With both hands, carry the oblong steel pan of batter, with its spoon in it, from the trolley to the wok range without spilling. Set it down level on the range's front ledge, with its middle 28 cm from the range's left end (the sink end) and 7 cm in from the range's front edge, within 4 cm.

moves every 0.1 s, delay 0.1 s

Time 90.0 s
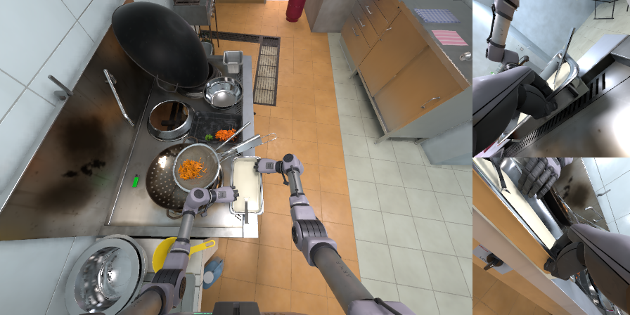C566 R532717326474591532404474498000t515538624i521550624m505550625r489551622l471553609e559644243 L494718287528593523404529500000t516455623i521444624m505442625r488440621l469437609e446654207 E500566

Rt502511496i500496498m500496498r500497499 Lt502491496i500505498m500503498r500501499l499500500
R500499501t500499500i500501500m500501500r500501500 Lt500501500i500499500m500499500r500499500
Ll500499500
Ri500501500m500501500r500501500l500501500 Lt500501500m500499500r500499500l500499500
Rt500500499i500501500m500501500r500501500l500502500 Li500499500r500499500l500498500
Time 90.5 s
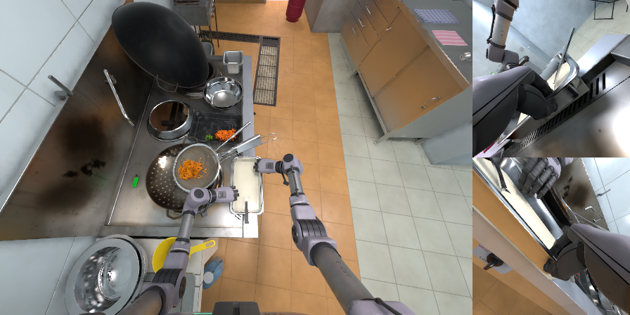C566 R532718326474591532404473499001t515535624i521552625m505552625r489552622l471554609e559644243 L494718287528593523404529501001t516458623i521442625m505441625r488439621l468436609e446654207 E500566

Rt500499500i500503500m500503500r500503500l499503500 Lt500502500i500498500m500498500r500497500l499497500
Rt500495500i501507500m500508500r499508500l499507500 Lt500509500i501493500m500494500r499494500l499494500
Rt500490500i501511501m500512500r499511500l498507501 Lt500516500i501490500m500490500r499491500l498491500
Rt500489500i501513501m500513500r499508499l498509501 Lt500516501i501489500m500489500r499490500l498490500
Rt500491500i501512501m500511500r499511500l498509501 Lm500494500l499494500
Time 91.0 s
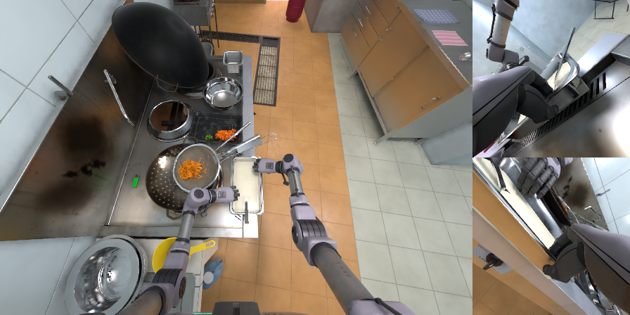C566 R532717326474591532404473499017t515529624i522560625m505561625r488562622l469561609e559644243 L494718287528593523404529500020t516469623i522434625m505433625r487431621l467428609e446654207 E500566

Rt500496500l498508500 Li500497501r500498500l500498500
Rl499506500 Lm500501500l500501500
Lr500502500l500502500
Ri500501500m500501500r500501500 Lt500502500i500499500m500499500l500501500
R501499498500501500500t500496501i500504500m500504500r500504500l499504500 L499498498t500506500i500496499m500495500r500497500l499497500
